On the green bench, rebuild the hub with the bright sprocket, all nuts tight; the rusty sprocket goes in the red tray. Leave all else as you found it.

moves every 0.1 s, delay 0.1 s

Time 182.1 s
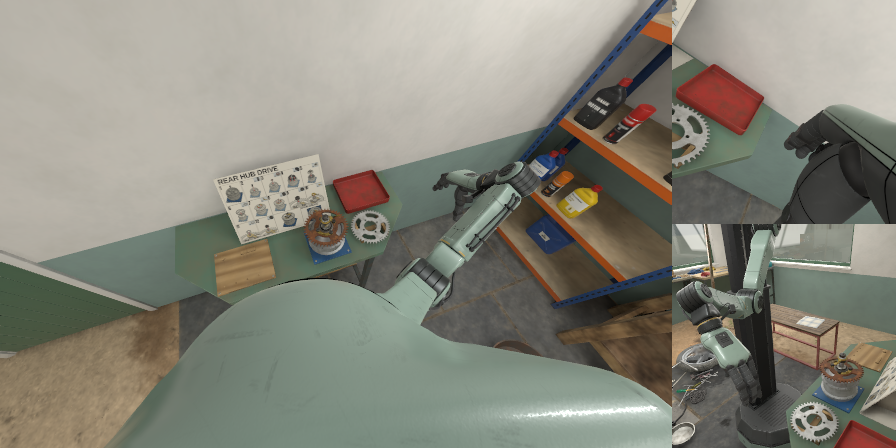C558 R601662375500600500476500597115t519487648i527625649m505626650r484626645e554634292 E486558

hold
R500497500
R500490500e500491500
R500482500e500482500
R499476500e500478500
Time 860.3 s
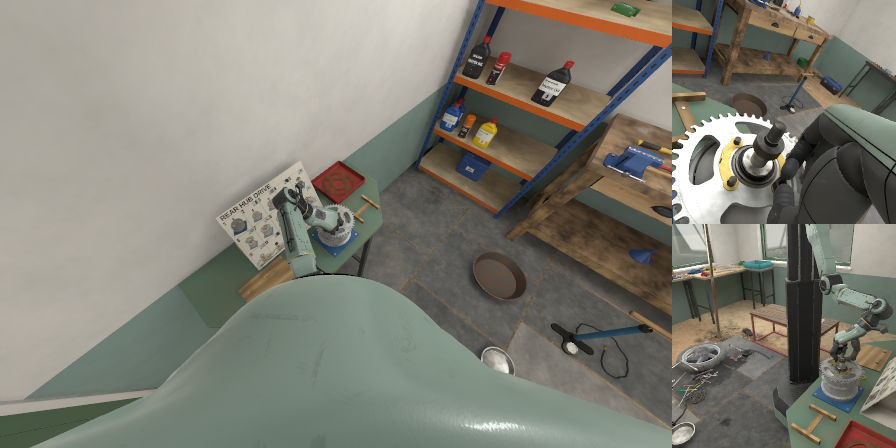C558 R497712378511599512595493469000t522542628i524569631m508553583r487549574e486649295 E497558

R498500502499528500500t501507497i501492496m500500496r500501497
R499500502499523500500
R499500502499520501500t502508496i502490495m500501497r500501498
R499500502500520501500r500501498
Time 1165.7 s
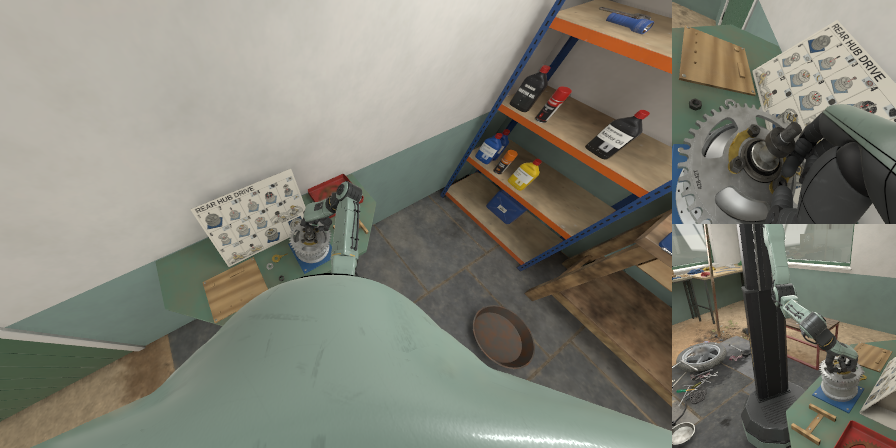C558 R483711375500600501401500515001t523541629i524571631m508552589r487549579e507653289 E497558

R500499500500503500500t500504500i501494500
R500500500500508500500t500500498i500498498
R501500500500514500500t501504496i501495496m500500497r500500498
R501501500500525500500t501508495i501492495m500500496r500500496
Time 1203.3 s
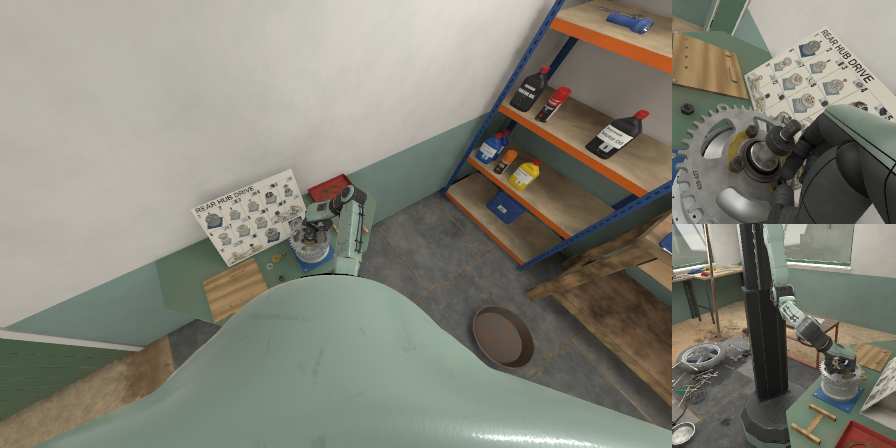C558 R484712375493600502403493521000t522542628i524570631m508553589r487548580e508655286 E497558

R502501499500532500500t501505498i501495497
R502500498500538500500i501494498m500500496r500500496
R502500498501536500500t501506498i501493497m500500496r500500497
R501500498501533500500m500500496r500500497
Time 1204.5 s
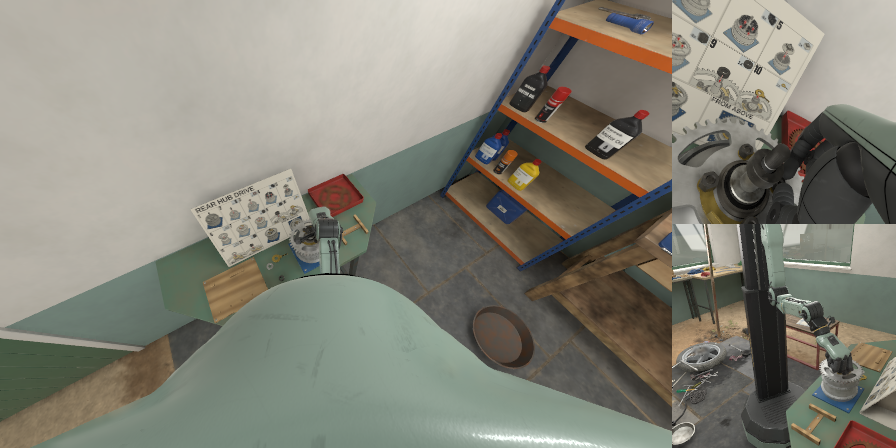C558 R485712374499600508478492597000t523543629i525570631m508554577r486550569e502663256 E497558

hold
Ri501492496r500501499
Rt500505498i500495498
R499499500t500501499i500498499
R499498500500497500500t500499500i501500500r500500501
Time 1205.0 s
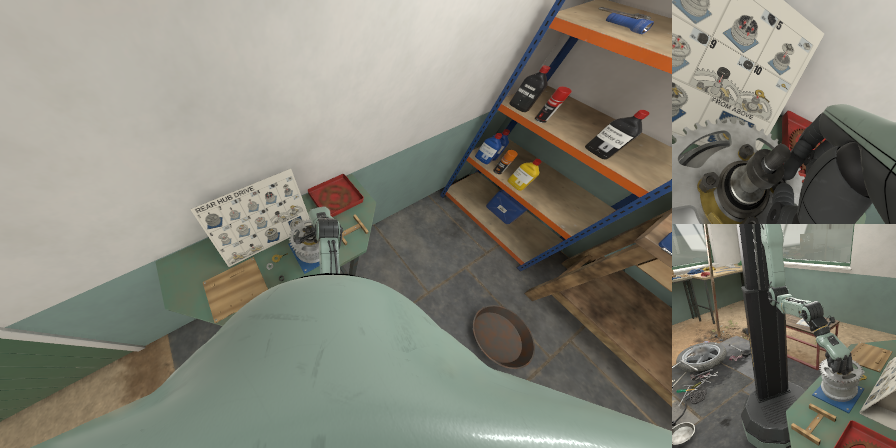C558 R485712374498600508478492597000t522543629i524570631m508554576r486552567e502663256 E497558

R499498501500487500500i500501500
R500498501500478500500t500499500i500502500
R501498501500474500500t501499500
R500499501500471500500t501497500i500503500m500499504r500498503
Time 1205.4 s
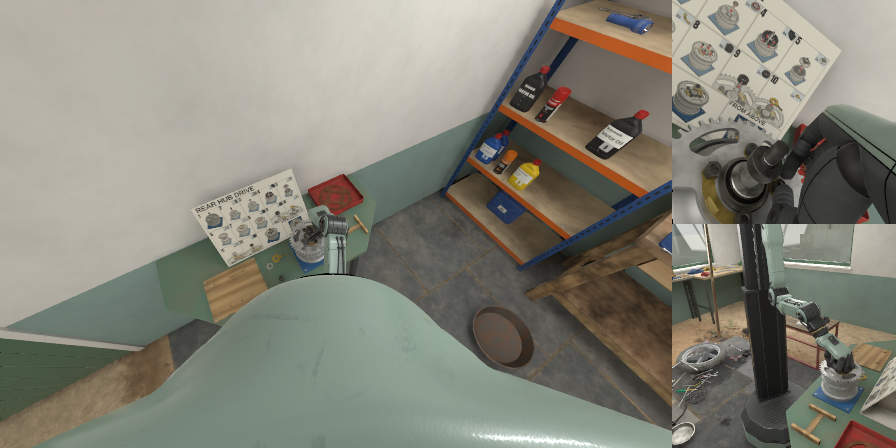C558 R485711375497600507452492587002t522541629i524571631m508554576r486552568e503663261 E497558

R500500501499469500500t500498500m500498508r500498506
R500500502499468500500m500498509r500499506
R500501502499467500500i499501499m499500508r500499506
R500502501499464500500m499501505r500498505
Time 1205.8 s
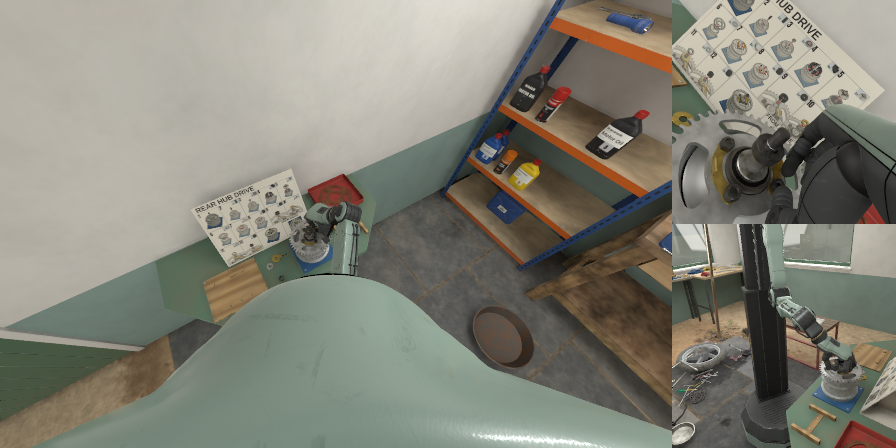C558 R484711375494600505416493554004t522539629i524574631m508551586r487550575e506659275 E497558

R499503501499461501500m500501503r500499504
R499502501499469501500
R500501500499485500500i500499500m500500501r500500501
Rm500500501
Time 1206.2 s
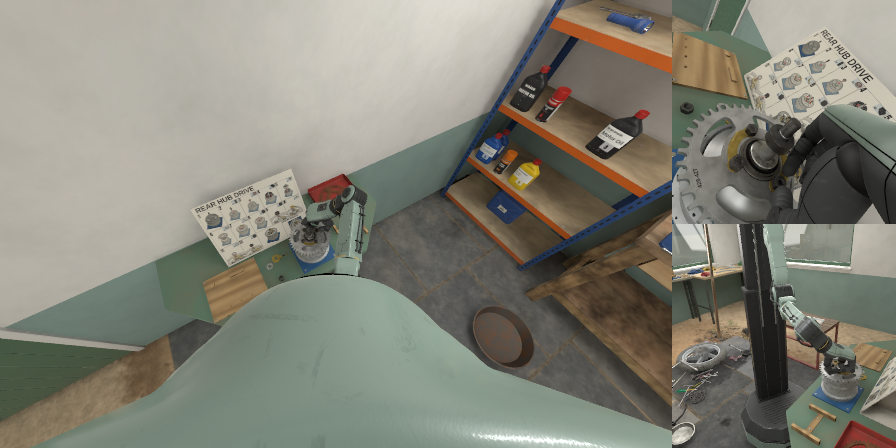C558 R484712375492600502401492514005t522539629i524574630m508552589r486549579e509653289 E497558

R499499498
R499499499500500500500
Rt500503500i500497500
R500501501500501500500t500505500i501495500
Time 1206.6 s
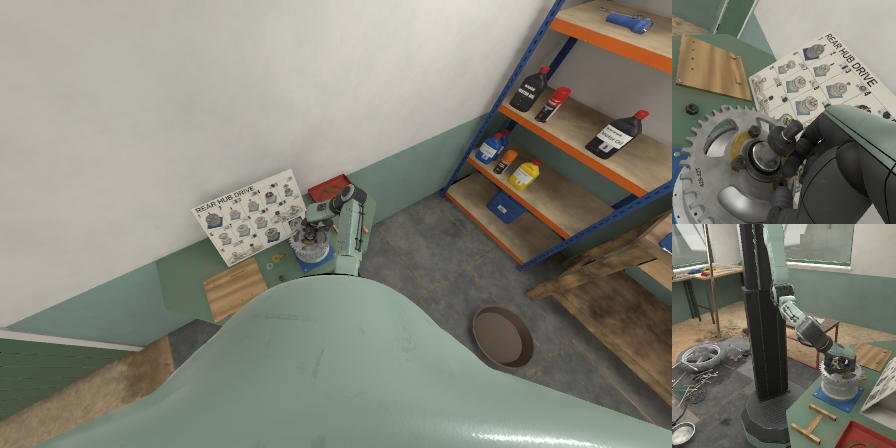C558 R484712375492600502401492514004t522540629i524573631m508552589r487548579e509653290 E497558

R500501501500502500500
R500500500500502500500t500503500i501495500
R500500499500505500500t500500499i500498499
R501500499500510500500t500502498i500497498m500500498r500500498
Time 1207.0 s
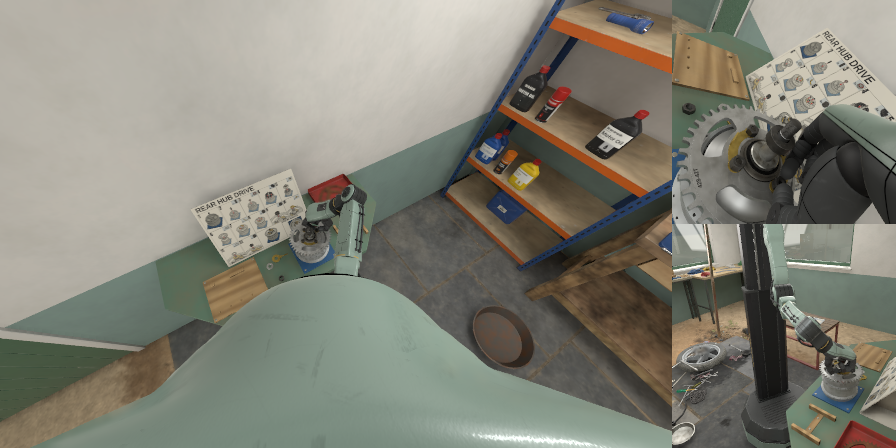C558 R483712375492600502402492519000t522542629i525570631m508552589r487548579e508654288 E497558

R501501499500520500500m500500496r500500497
R502501499500531500500t501505498i501495497r500500496
R502500498500537500500i501494497m500500496r500500496
R502500498500536500500t501506498m500500496r500500497
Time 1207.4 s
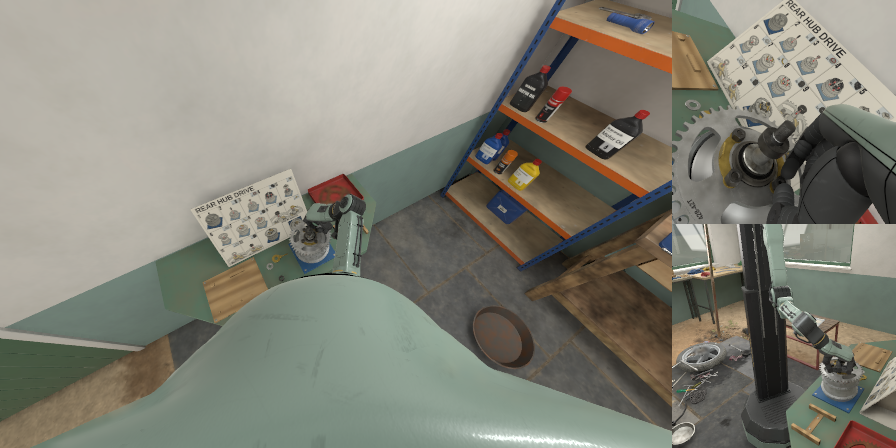C558 R484712375494600504418492557000t522543628i524570631m508552585r487549575e506659274 E497558

R501500499501533500500i501493497m500500496r500501497
R501500499501531500500t501506497i502492496m500500497r500501497
R501500499501529500500t501507497i502491496m500500497r500501497
R500501499500527499500
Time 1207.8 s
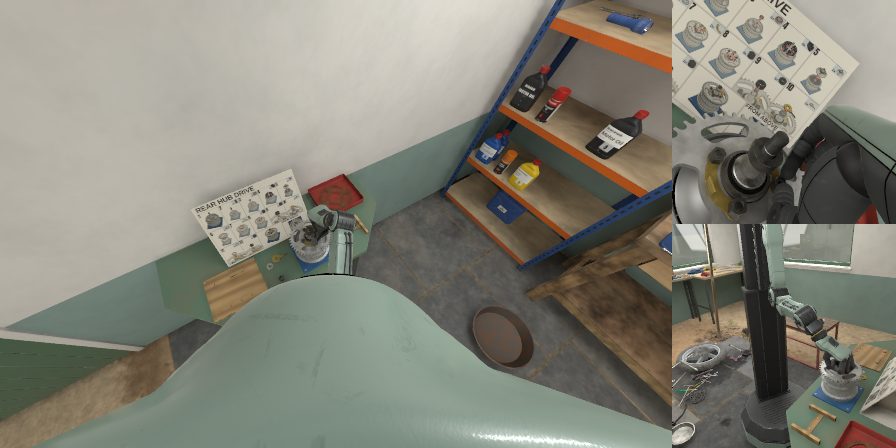C558 R485712375496600507454492588000t523543629i525570631m508552580r487550571e503663260 E497558

R500501499500525499500t501508496i501491495m500501497r500501498
R500500499501517500500
R499500500501507500500t501509496m500501498r500501498
Rm500501498r500501498
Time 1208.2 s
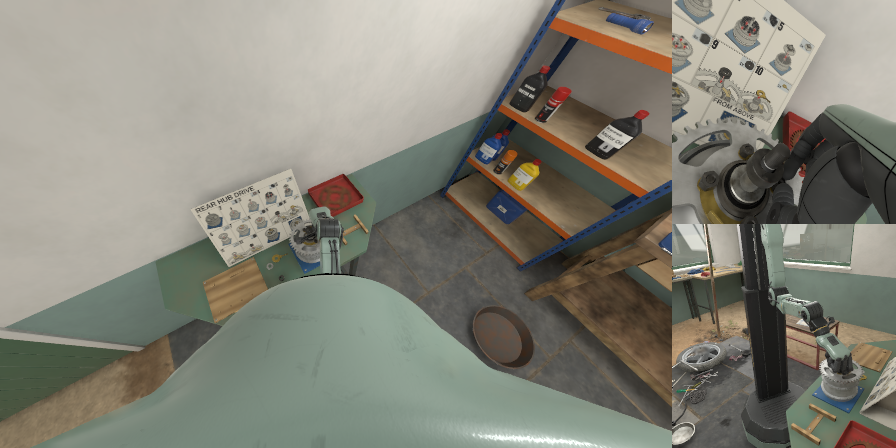C558 R485712374499600508478492597000t522543629i524569631m508554577r486551569e502663256 E497558

Rt501507497i502493496
Rt501505498i501494497
Rt500502499i500497499
R499498500t499500500i499500500m500500501r500500501
R499498500499492500500t500499500i500501500
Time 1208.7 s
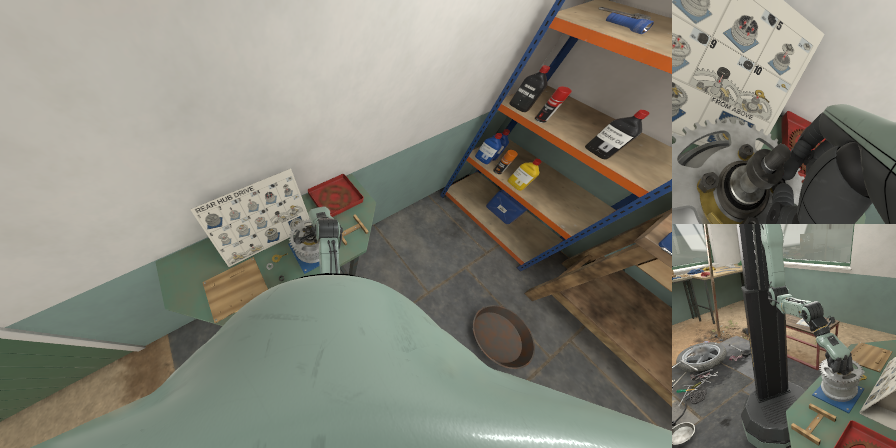C558 R485712374499600508478492597000t522542629i524569631m508554576r486551568e502663256 E497558

R500498500499481500500
R500498501500475500500t501498500i500502500
R500499502500472500500t500497500i499504500m500499504r500498504
R500500502500470500500t500498500m500498508r500499506
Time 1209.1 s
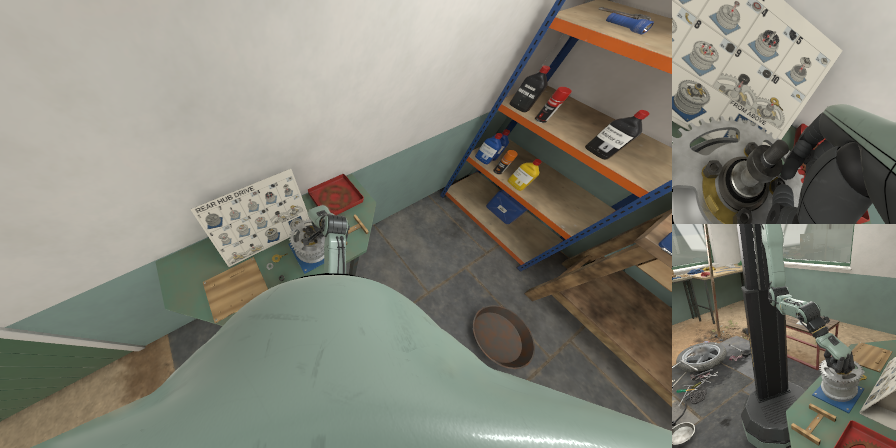C558 R484711375497600507451492587003t522541629i524571631m508554577r486551569e504662262 E497558

R500500501500468501500m500498509r500499506
R500500501499467501500i500500499m500500507r500499506
R500501501499465500500m500499504r500498505
R500503501499462500500m500500503
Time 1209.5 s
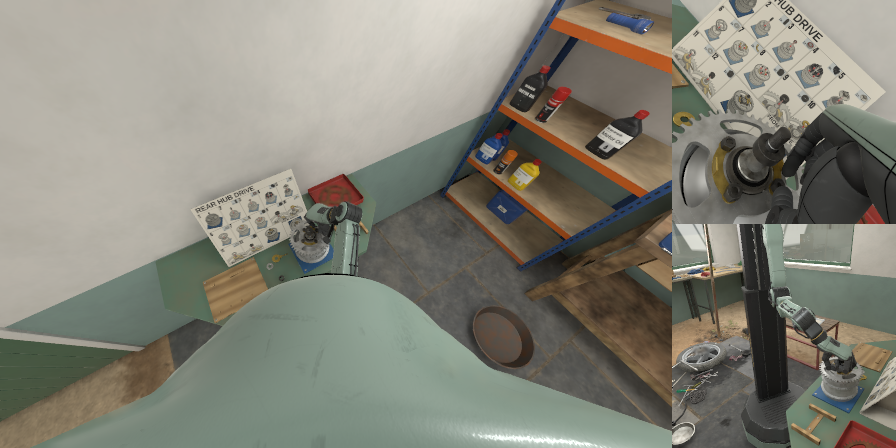C558 R484711375494600505415492553005t522539629i524574631m508552587r487549577e507658277 E497558

R499503501499464500500r500500502
R499501501499478500500
hold
hold
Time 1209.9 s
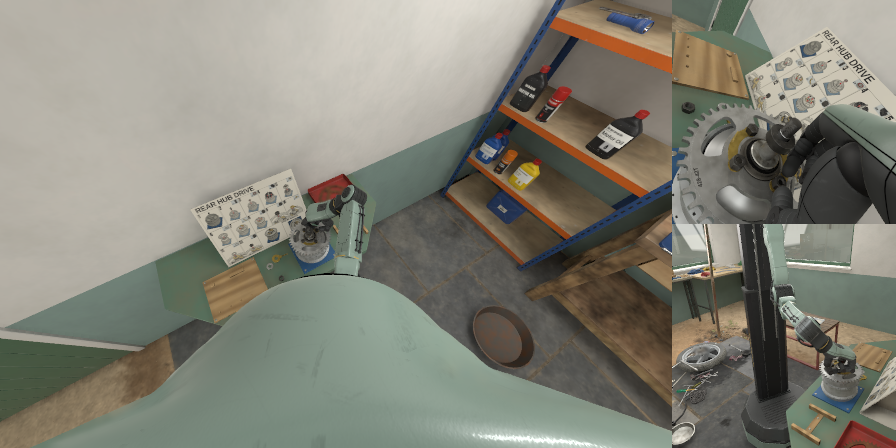C558 R484712375492600502401492514005t522539629i524573630m508552589r487549580e509653289 E497558

hold
hold
hold
Rt500504500i500496500
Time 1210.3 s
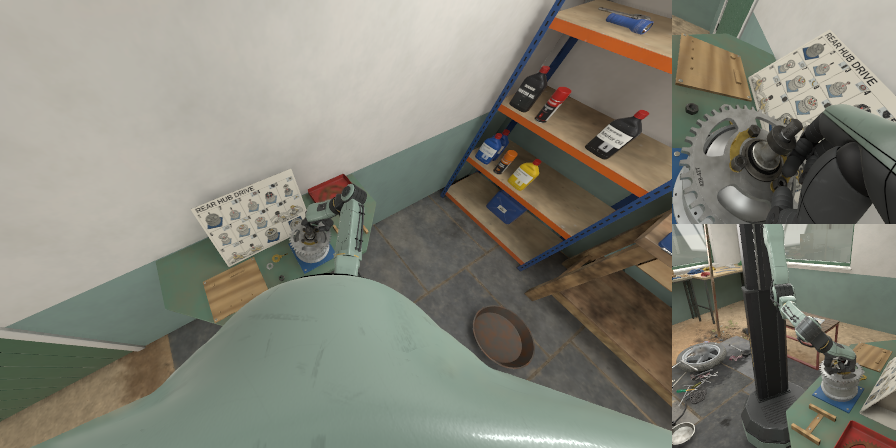C558 R484712375492600501401492514005t522539629i524573630m508552589r487549580e509653290 E497558

R500500500500501500500t500505500i501495500
R500500499500502500500
R500500499500503500500t500503500i500499500
R500500499500507500500t500500499i500498499
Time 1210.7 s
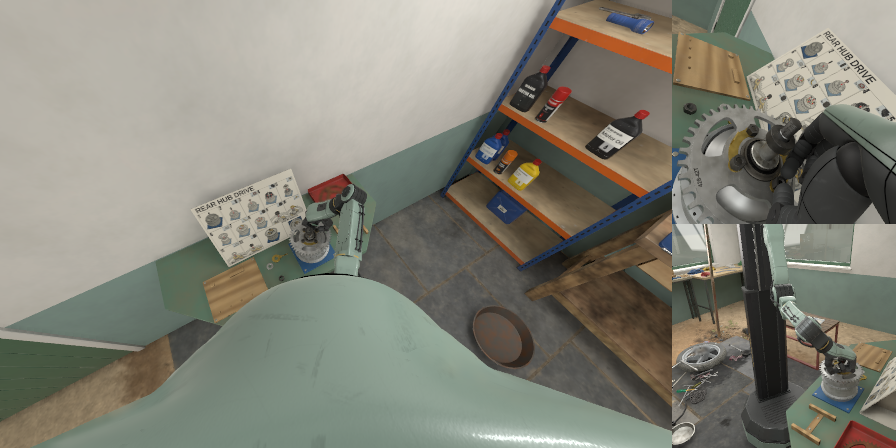C558 R484712375493600501402492516000t522543629i524570631m508552589r487549580e509653289 E497558

R500501499500514500500t501504497i501495497m500500497r500500497
R501501499500525500500t502507496i502492496m500500496r500500496
R502500499500535500500i502491496
R501500498501537500500t501508496m500500496r500500497
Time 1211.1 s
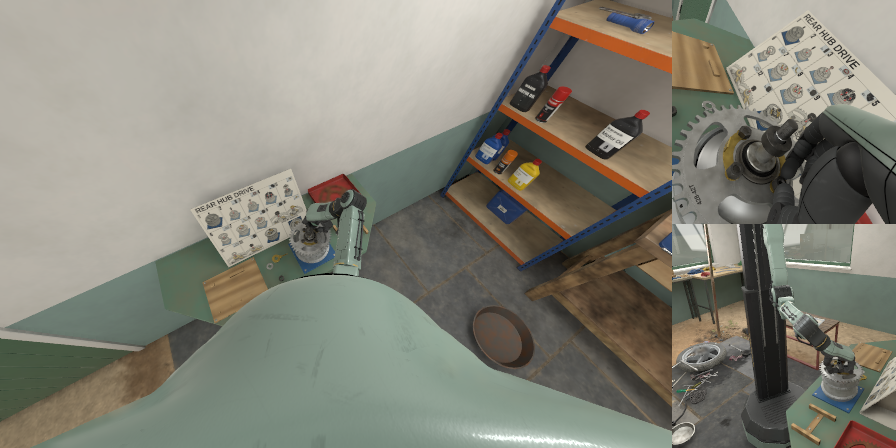C558 R484712375493600503411493544000t522543628i525570631m508552586r487549576e507658276 E497558

R501500498501535500500t501508496m500500496r500500497
R501500498500533500500m500500496r500500497
R500500499500530500500i501491495m500500496r500501497
R500500499501527499500m500500496r500501497
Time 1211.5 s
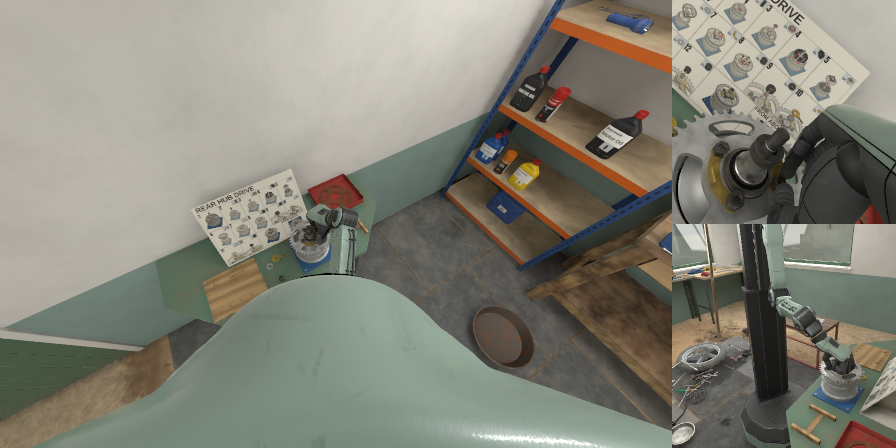C558 R485712375495600506445493583000t522543629i525570631m508552581r487549573e504662262 E497558

R500500499501526499500
R500500499501522500500m500501497r500501497
R500500500501512500500
hold
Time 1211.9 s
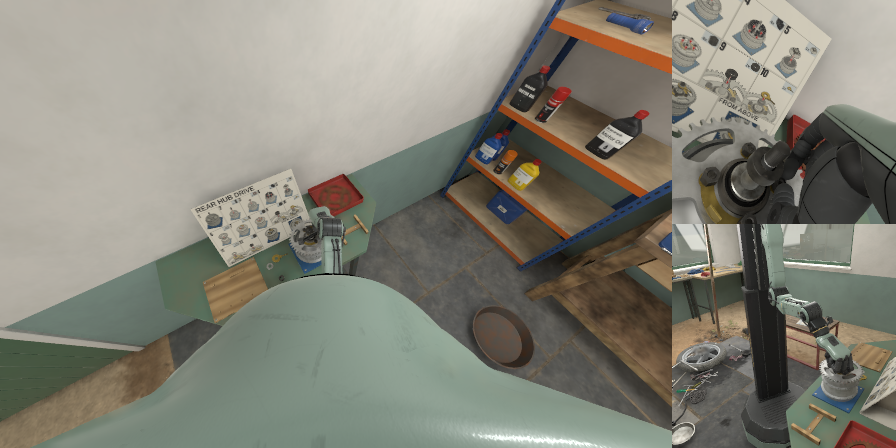C558 R485712374498600508477492597000t522543629i524570631m508553577r487550569e502663256 E497558

Rm500501499r500501498
hold
hold
hold
R500499500t501504498i501496498
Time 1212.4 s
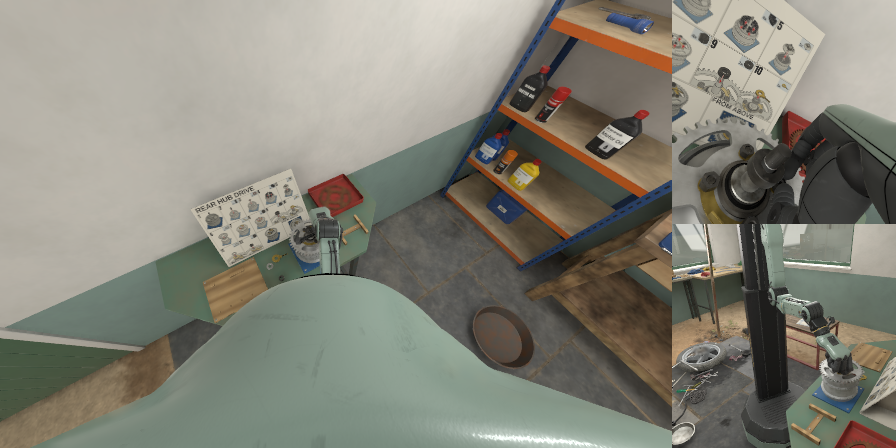C558 R485712374499600508478492597000t522543629i524570631m508554576r486551567e502663256 E497558

R499498500499498500500t500499500i500501500
R499497500499489500500
R500497501500479500500t500499500
R500498501500474500500t500499500i500502500m500500501r500500501
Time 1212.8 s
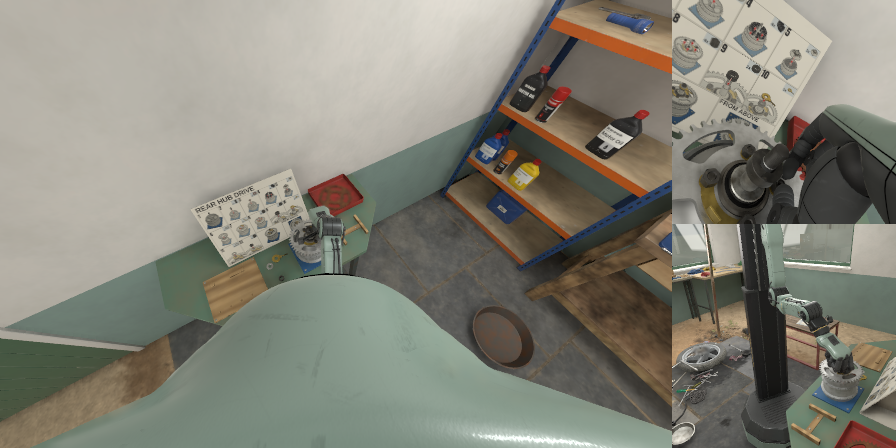C558 R485711374498600507462492592001t522542629i524570631m508554576r486551567e503663259 E497558

R500500501500471500500t500498500i499503500m500499506r500498506
R500501501500469500500t500498500m500499507r500497509
R499500501500468501500m500500507r500497508
R499500501499467501500m500500507r500499506
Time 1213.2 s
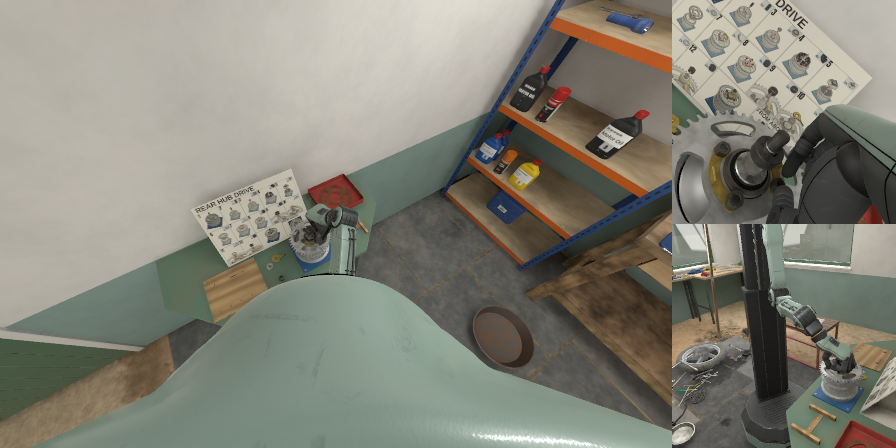C558 R484711375495600506425492565004t522540629i524573631m508553583r487548575e505661270 E497558

R499502501499464500500m500499506r500500504
R499503501499461500500m500500503
R500503501499468500500m500500502
R500501501499484500500
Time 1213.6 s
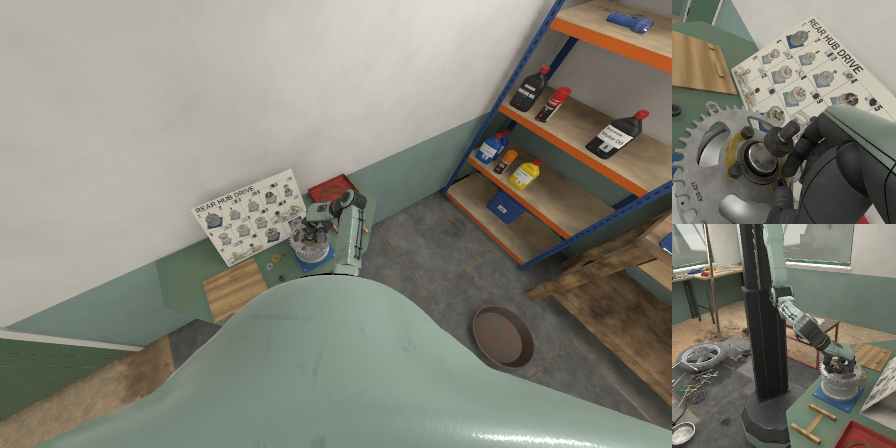C558 R484712375492600502402492518005t522539629i524573631m508553588r487548579e508654288 E497558

hold
hold
R500500499500500500500
hold
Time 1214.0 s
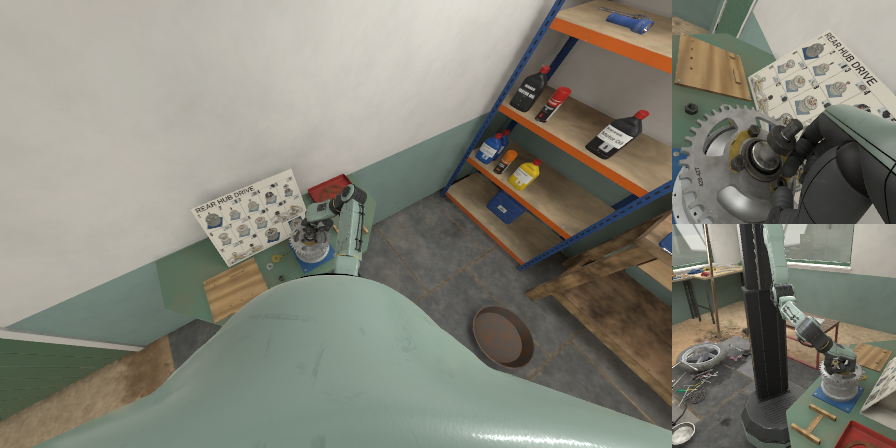C558 R484712375492600502401492514005t522539629i524573631m508553589r487548579e509653290 E497558

hold
Rt500503500i500496500
R500500500500501500500t501505500i501494500
R500500499500502500500
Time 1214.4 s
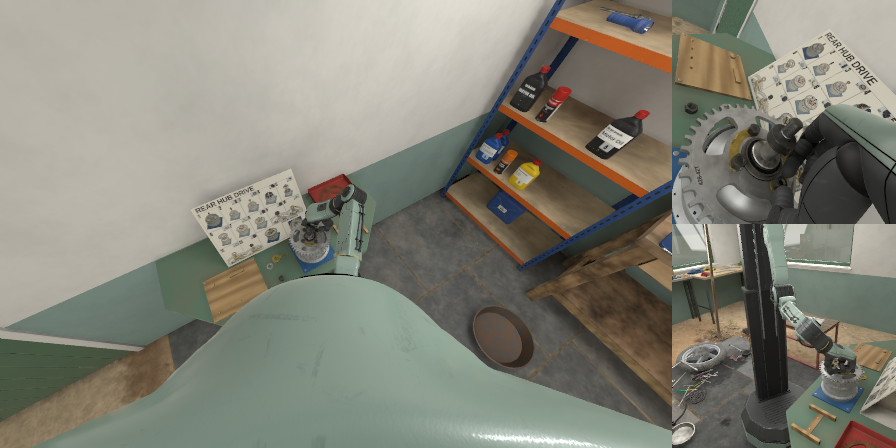C558 R484712375492600502401492515000t522542629i524570631m508553589r487548579e509653289 E497558

R500500499500503500500t500499500i500499499
R501500500500507500500t500502498i500496497
R501501500500514500500m500500497r500500498
R501500499500526500500t501503499i501495498m500500496r500500497
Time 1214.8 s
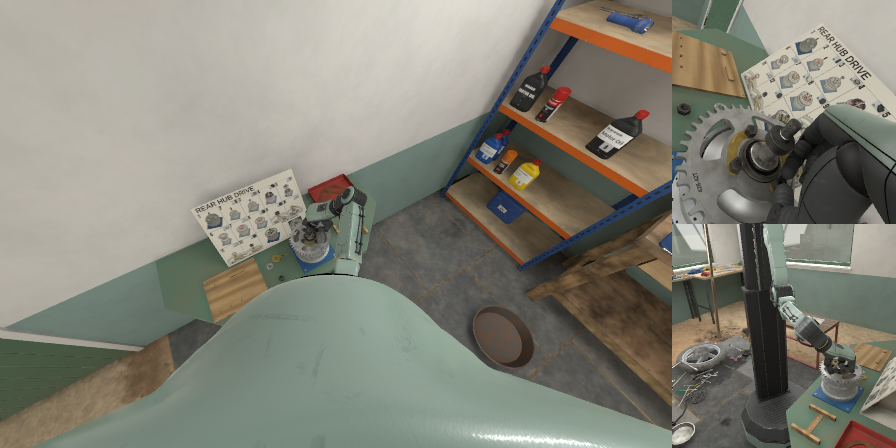C558 R484712375492600502404492527000t522542628i524570631m508553588r487548579e508655285 E497558

R502500498500536500500t501504499i501495498r500500496
R502500498500537500500t501504498i501494498m500500496r500500496
R502501498501534500500t501505498i501494497m500500496r500500497
R501501498501532500500t501505497i501493496m500500496r500501497
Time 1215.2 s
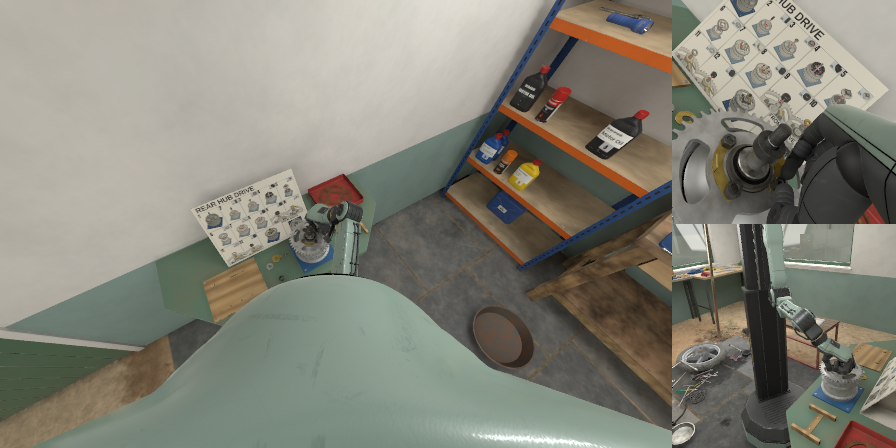C558 R485712375494600506431492572000t522543628i524570631m508553583r487548574e505661268 E497558

R501501498500530500500t501506497i502492496m500500497r500501497
R500501499500527499500m500500497r500501497
R500501499500526499500t501507497i502491496m500501497
R500500499501523500500t501508496i501491495m500501497r500501498
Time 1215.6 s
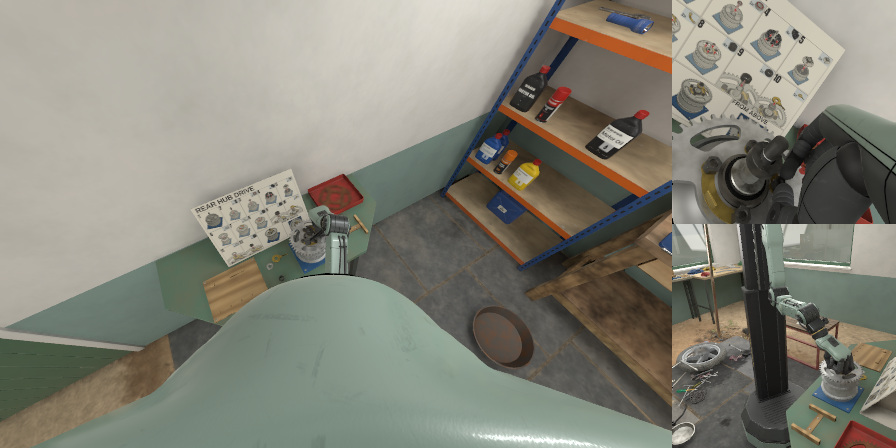C558 R485712375498600507467493594000t523542628i525569631m508553579r486550570e503663258 E497558

R499500499501512500500
Rm500500498r500501498
Rr500501498
Rt501505498i501494497
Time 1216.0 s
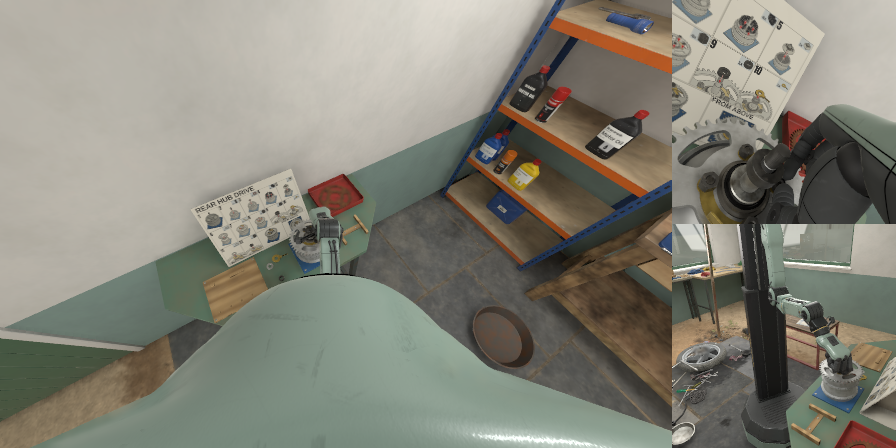C558 R485712374498600508478492597000t522542628i524569631m508554576r486551568e502663256 E497558

Rt501503499i501496498
hold
Rm500500501r500500501
R499500499t501504498i501495497
Rt500505498i501494497m500501500
Rt500506497i501493496r500500499
Rt501507497i502492496m500500499
Ri502492495
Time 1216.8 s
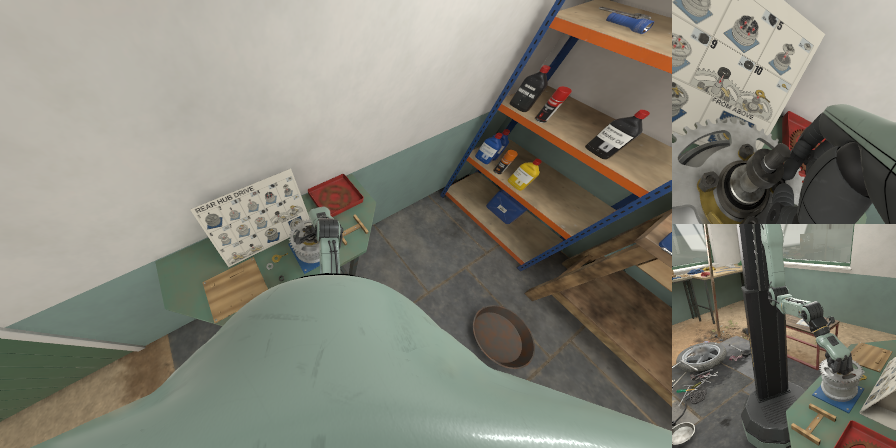C558 R485712374498600508478492597000t522542628i524569631m508554576r486551568e502663256 E497558

Rt501504498i501496498
R499498499t499500500i499500500r500500501
R499498499500493500500t500499500i499501500m500500501
R499498500500482500500t500498500
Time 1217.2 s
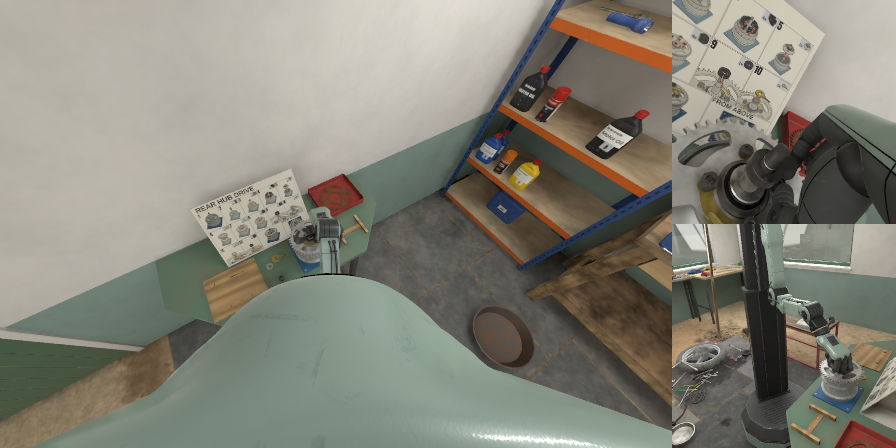C558 R485712374498600508476492597000t522542628i524570632m508554576r486551568e502663256 E497558

R500498501500476500500i500501500
R501498502500473500500t500497500i500503500m500500502r500499502
R501499502500470500500t500498500m500499506r500498506
R500500501499468500500t500499500i500502499m500498509r500497508
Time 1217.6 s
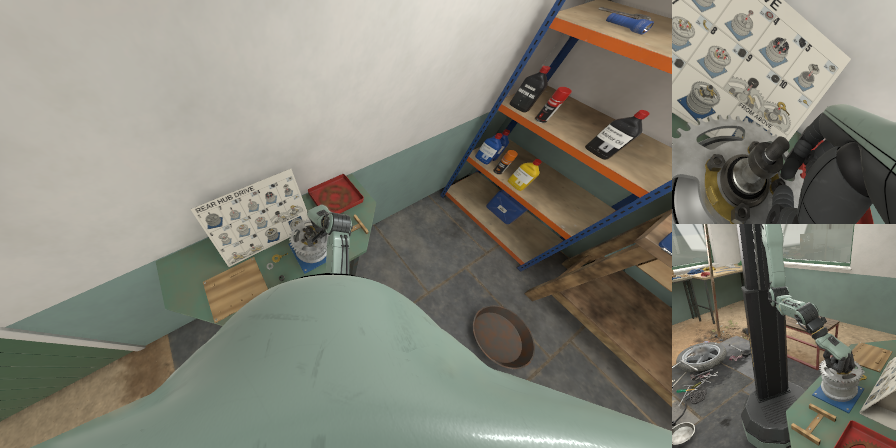C558 R484711374496600507442492581004t522540628i524572631m508554578r486551569e504662265 E497558

R499500501499468500500m499499509r500499507
R499501501500465500500m499500506r500500505
R499503501499462500500m500500504r500500503
R499503502499463500500m500500502
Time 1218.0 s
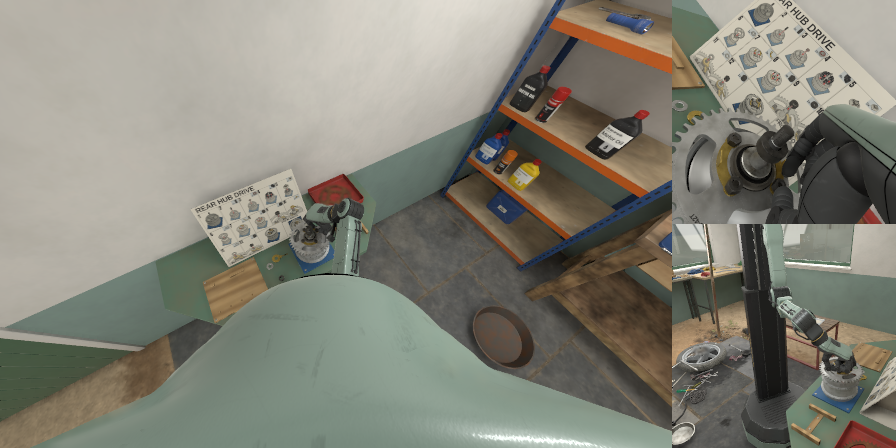C558 R484711375494600504409492541005t522539628i524573631m508552588r487549578e508657282 E497558

R500501502499477501500r500500501
R500500500499492501500
hold
hold
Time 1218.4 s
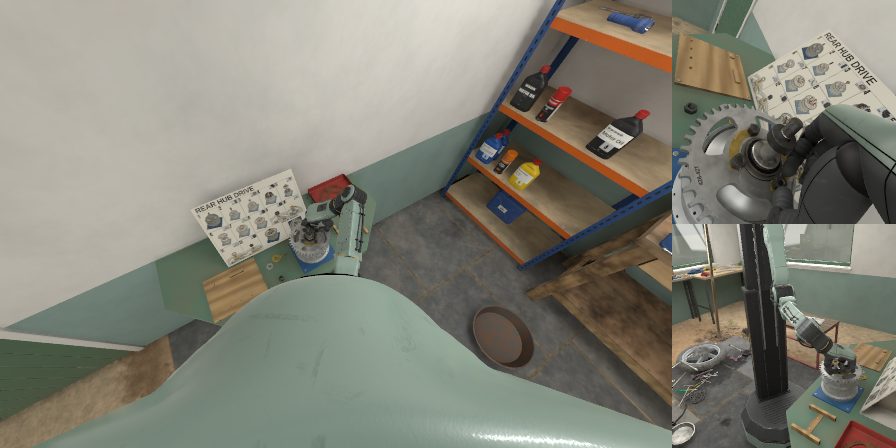C558 R483712374492600502401492514004t522539628i524573631m508552589r487549579e509653289 E497558

hold
hold
hold
R500500501
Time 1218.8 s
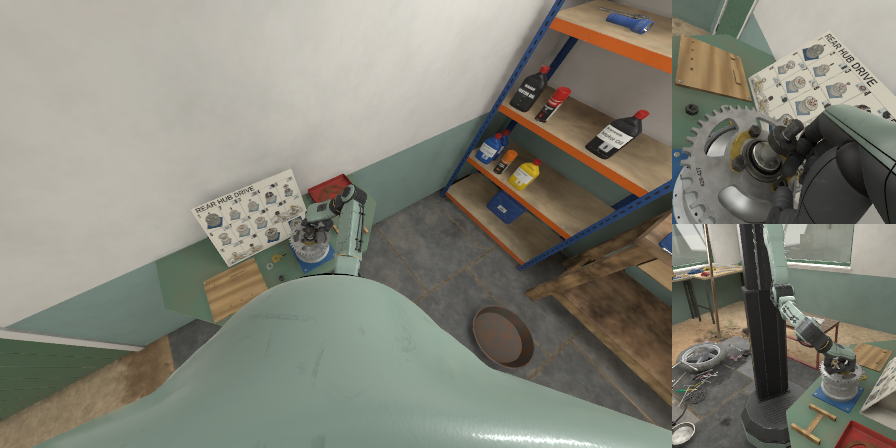C558 R483712375492600501401492514004t522539628i524573631m508552589r486549579e509653289 E497558

hold
hold
hold
Rt500503500i500497500
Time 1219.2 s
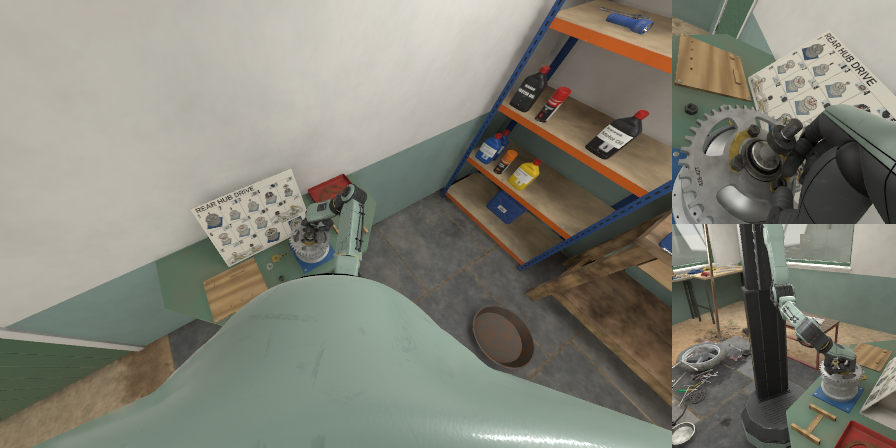C558 R484712375492600501401492514004t522539628i524573631m508552589r486549579e509653290 E497558

R501500500500501499500t500505500i500495500
R501500500500502499500
R500500500500503500500t500503500i500498500
R500500500500507500500t500499500
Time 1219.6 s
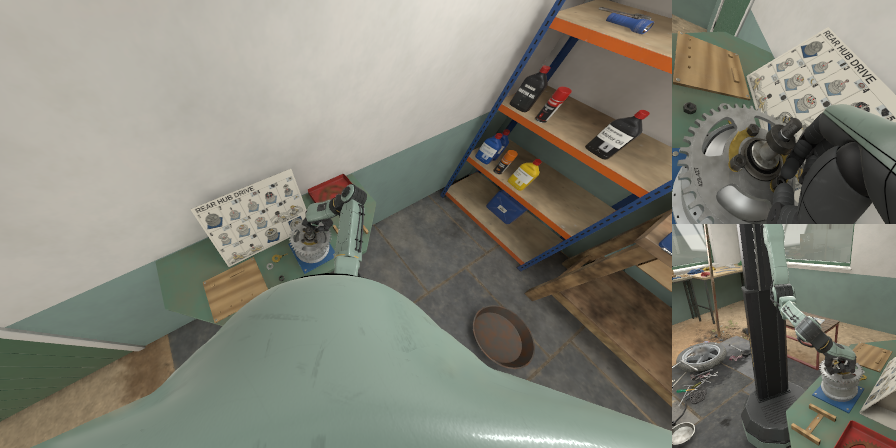C558 R484712375493600502402492517000t522543629i524570631m508552589r486549579e509653289 E497558

R501500500500514500500t501502498i501496498m500500499r500500499
R501501499500525500500t501505497i501493496m500500496r500500496
R502501498500535500500t501507496i502491495
R502500498501537500500m500500496r500500496
